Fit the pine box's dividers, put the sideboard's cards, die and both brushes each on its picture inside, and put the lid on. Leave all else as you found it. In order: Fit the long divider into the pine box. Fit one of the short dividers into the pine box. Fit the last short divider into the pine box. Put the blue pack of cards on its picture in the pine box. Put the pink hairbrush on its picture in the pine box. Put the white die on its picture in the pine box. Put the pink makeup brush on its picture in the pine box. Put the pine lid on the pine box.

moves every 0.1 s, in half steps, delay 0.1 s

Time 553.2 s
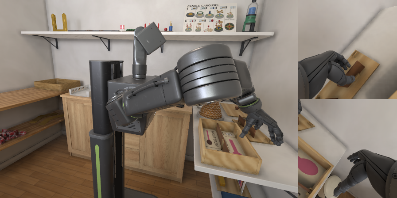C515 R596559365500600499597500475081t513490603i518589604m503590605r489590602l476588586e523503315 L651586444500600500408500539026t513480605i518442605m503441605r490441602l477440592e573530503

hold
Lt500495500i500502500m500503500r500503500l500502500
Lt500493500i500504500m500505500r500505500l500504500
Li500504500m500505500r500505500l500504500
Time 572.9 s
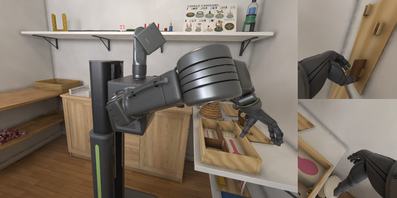C515 R596559365500600499597500475081t513490603i518589604m503590605r489590602l476588586e523503315 L658585478509588547408490537026t513480605i518441605m503441606r489441602l477440591e570527507

hold
L497504500
Lt500495500i500502500m500504500r500503500l500503500
Lt500493500i500504500m500506500r500505500l500505500
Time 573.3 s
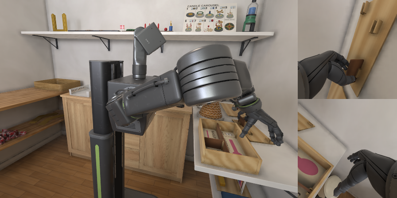C515 R596559365500600499597500475081t513490603i518589604m503590605r489590602l476588586e523503315 L658587478509588547408490537026t513480605i518441605m503441606r489441602l477440591e571529507

Lt500493500i500504500m500506500r500505500
Lt500494499i500505500m500506499r500505500l500505500
Lt500495499i500505500m500506499r500505500l500505500
Lt500495500i500505500m500506500r500505500
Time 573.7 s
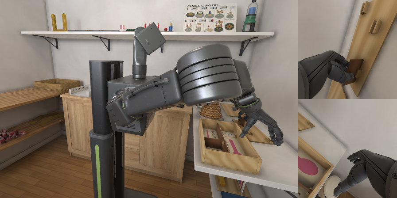C515 R596559365500600499597500475081t513490603i518589604m503590605r489590602l476588586e523503315 L657588478509588547408490537013t513473605i518446605m503448605r489447602l476445591e571529507

Li500505500m500505500r500505500l501504500
Lt500497500i500505500m500505500r500505500l501504500
Lt500495500i500505500m500505500r500505500l500504500
Lt500498499i500501499m500500499r500506500l500506500
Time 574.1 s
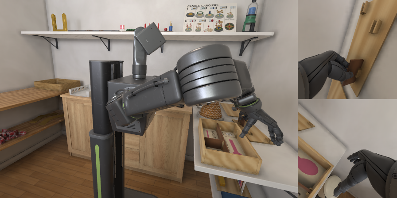C515 R596559365500600499597500475081t513490603i518589604m503590605r489590602l476588586e523503315 L657588478509588547408490537003t513469605i518452606m503455606r489454602l477451591e571529507

Lt500493498i500502499m501500499
Lt501488495i500505498m501502498
Lt501488495
Li499507497m500504498r501503499l500501500
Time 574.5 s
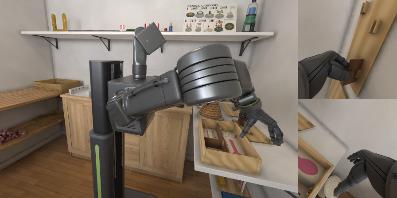C515 R596559365500600499597500475081t513490603i518589604m503590605r489590602l476588586e523503315 L657588478509588547408490537001t513467604i518452606m504454605r489458603l477456591e571529507

hold
hold
L499482499r500501499e500486494
L499462499
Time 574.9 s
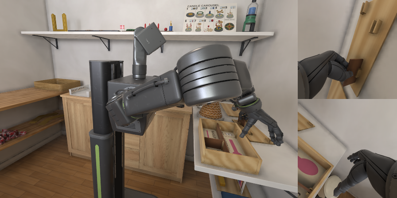C515 R596559365500600499597500475081t513490603i518589604m503590605r489590602l476588586e523503315 L657588478509588547408490537000t513467604i517452605m503455605r490459602l477457591e571529507

L499428499
L494404497
L485400490499510499500
L473416481500520500500
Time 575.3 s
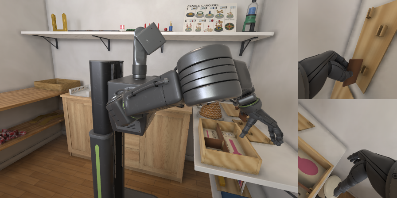C515 R596559365500600499597500475081t513490603i518589604m503590605r489590602l476588586e523503315 L657577478509588547408490537000t513467604i517452605m503455605r489459602l477457591e570525507

L458444468500538500500
L445468455500550500500
L437484450500558500500
L433492445499562501500e471504539
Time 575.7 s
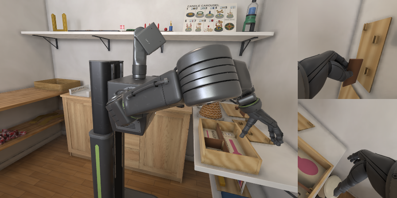C515 R596559365500600499597500475081t513490603i518589604m503590605r489590602l476588586e523503315 L652569473519588544417490554000t513467604i517452605m503455605r489459602l477457591e566522512

L433494445499564501500e471504536
L431496444499566501500e473504532
L431496444500566500500
L430498445500566500500
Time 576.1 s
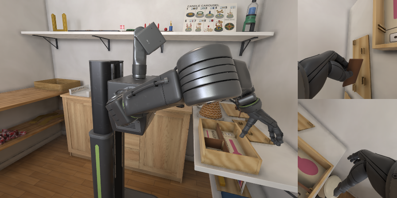C515 R596559365500600499597500475081t513490603i518589604m503590605r489590602l476588586e523503315 L642568465532588535440490579000t513467604i517452605m503455605r489459602l477457591e561522519

L431496447499566501500
L433496445499566501500t499489497m500503499
L433496445499564501500
L433498445499564501500
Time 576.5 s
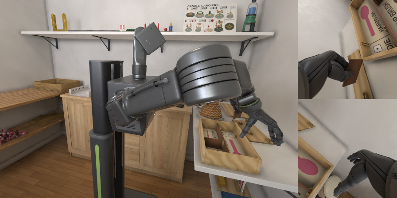C515 R596559365500600499597500475081t513490603i518589604m503590605r489590602l476588586e523503315 L632567456542588522470490595001t513467604i517452605m503455605r489459602l477457591e558524523

L433498445499564501500
L433498445499566501500e503502497
L434496447500566500500
L434496447500566500500
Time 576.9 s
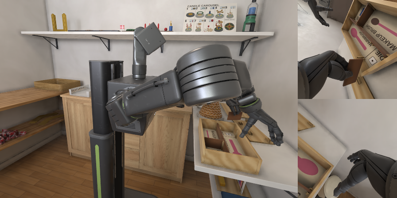C515 R596559365500600499597500475081t513490603i518589604m503590605r489590602l476588586e523503315 L622567448547588507504490599001t513467605i517452605m503455605r489459602l477457591e557526524

L438498448500562500500
L446500453499556501500
L458510465499542501500
L473518478499526501500
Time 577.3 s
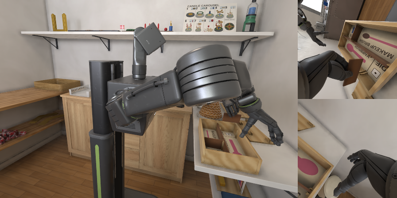C515 R596559365500600499597500475081t513490603i518589604m503590605r489590602l476588586e523503315 L613567440547588492535490593001t513467605i517452605m503455605r489459602l477457591e558526523

L485518490
hold
hold
hold
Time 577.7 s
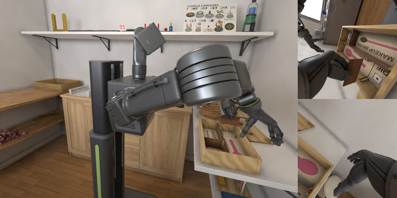C515 R596559365500600499597500475081t513490603i518589604m503590605r489590602l476588586e523503315 L611569438546588487543491590001t513467605i517452605m503455605r489459602l477457591e559527522

L499500499
hold
L497500500500502500500
L493508501499506496500
L491516503499512490500
L493522504
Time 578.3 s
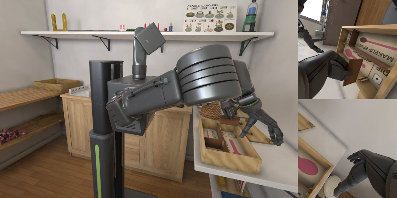C515 R596559365500600499597500475081t513490603i518589604m503590605r489590602l476588586e523503315 L611570438546588486544491589001t513467605i517452605m503455605r489459602l477457591e559528522

L499526501499508493500
L503526500
L506524497
L504524496
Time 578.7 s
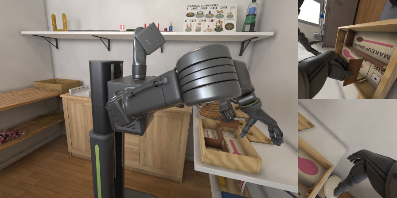C515 R596559365500600499597500475081t513490603i518589604m503590605r489590602l476588586e523503315 L611574438549586484548490587001t513467605i517452605m503455605r489459602l477457591e558530523

L500526497
Lt500489496i500507498m501504498r501500500
L497512500
hold
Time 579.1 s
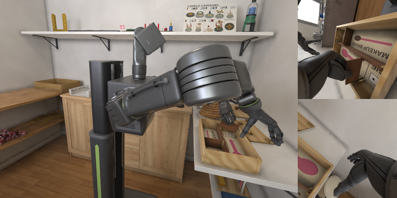C515 R596559365500600499597500475081t513490603i518589604m503590605r489590602l476588586e523503315 L611578438549586484548489587001t512466605i517452605m503454606r490460602l477457591e559531523

hold
hold
Li500505498m500506497
L497498500
L497488500
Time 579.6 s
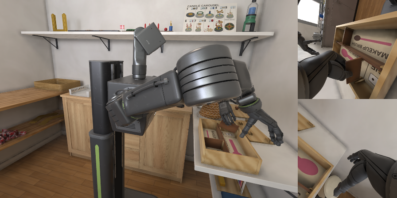C515 R596559365500600499597500475081t513490603i518589604m503590605r489590602l476588586e523503315 L611578438549586484548490587001t512467605i518453605m504454606r490459602l477457591e559531523

L497476500e501484496
L497464500e501482496
L499458499
L499454499
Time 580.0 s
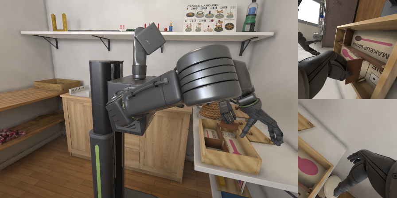C515 R596559365500600499597500475081t513490603i518589604m503590605r489590602l476588586e523503315 L611576438549586484548489587001t512467605i518452605m504454606r490459602l477457591e559530523

L497454500
L497460500499500496500t502489495
L496470501496498493500
L493484501493498487500
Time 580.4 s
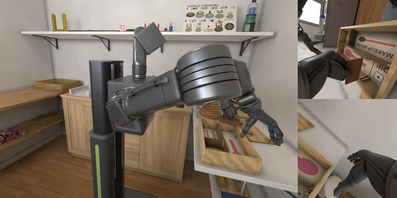C515 R596559365500600499597500475081t513490603i518589604m503590605r489590602l476588586e523503315 L611570438549586484548490587000t513466605i518452605m504454606r490459602l477457591e558528523

L491496503490496484500
L489504503488496481500
L489508503486494480500
L489510503485494479500
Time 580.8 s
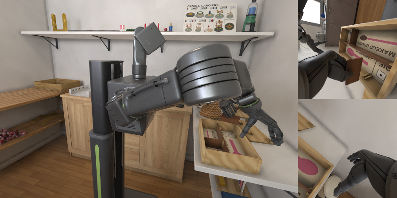C515 R596559365500600499597500475081t513490603i518589604m503590605r489590602l476588586e523503315 L611567438555581481545490589000t513467604i518452605m504455605r490459602l477457591e556529526

L489510503485494479500
L491510503486494480500
L491510503488496481500
L493506501492498486500
